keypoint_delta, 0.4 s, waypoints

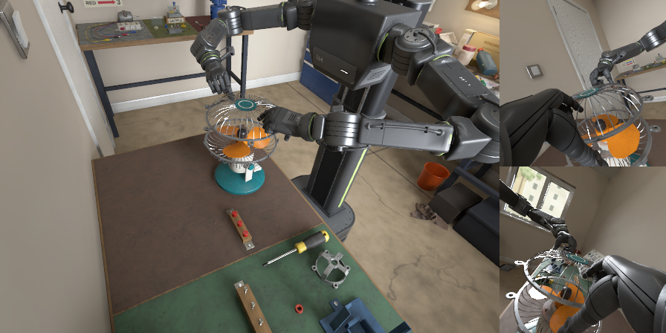R -33 400 731, 44 80 -40, 8 -48 -87, 56, tips 13 -10 103, 13 80 106, 5 36 63, -8 34 55, -18 33 50. L 83 400 584, -30 80 52, 84 48 -26, 56, tips 13 11 103, 14 -79 106, 5 -37 63, -8 -34 56, -18 -33 50. Base. Camera 651, 4 68 73, 100 -6 0

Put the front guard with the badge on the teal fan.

R500500500500497496499501504t500499500i500501499m500500500r500500499l500500499 L500500500503502498496498501t500500500i499500499m500500500r500500500l500500499 B500500500
